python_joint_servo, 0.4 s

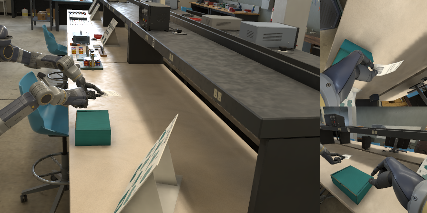R joints 77 46 -71 118 79 -58 13, 457 -139 1105, 15 65 -74, 90 23 38, 0, tips 15 36 125, 16 58 126, 7 44 74, -10 40 66, -22 39 60. L joints 61 70 -90 111 46 -62 -139, 562 204 1038, 95 -22 -20, 20 -3 98, 0, tips 15 -42 123, 17 -50 125, 6 -45 63, -10 -43 55, -22 -42 50. Torso joints 631. Base. Camera 495 -1602 1623, 20 92 -33, 98 -18 7
right.servo_j([1.352, 0.798, -1.243, 2.064, 1.375, -1.011, 0.233])
right.gripper.move(0.000)
right.move_thumb(0.015, 0.036, 0.125)
right.move_index(0.016, 0.058, 0.126)
right.move_middle(0.007, 0.044, 0.074)
right.move_ring(-0.010, 0.040, 0.066)
right.move_little(-0.022, 0.039, 0.060)
left.servo_j([1.068, 1.226, -1.576, 1.931, 0.809, -1.091, -2.433])
left.gripper.move(0.000)
left.move_thumb(0.015, -0.042, 0.123)
left.move_index(0.017, -0.050, 0.125)
left.move_middle(0.006, -0.045, 0.063)
left.move_ring(-0.010, -0.043, 0.055)
left.move_little(-0.022, -0.042, 0.050)
torso.move(0.631)
base.move(0.000, 0.000, 0.000)

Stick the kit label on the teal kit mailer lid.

right.servo_j([1.182, 0.925, -1.198, 1.908, 1.470, -1.044, 0.026])
right.move_index(0.016, 0.059, 0.126)
right.move_ring(-0.010, 0.041, 0.066)
right.move_little(-0.021, 0.039, 0.060)
left.servo_j([0.962, 1.263, -1.566, 1.988, 0.986, -1.087, -2.560])
left.move_thumb(0.023, -0.075, 0.104)
left.move_index(0.026, -0.012, 0.099)
left.move_ring(-0.010, -0.044, 0.055)
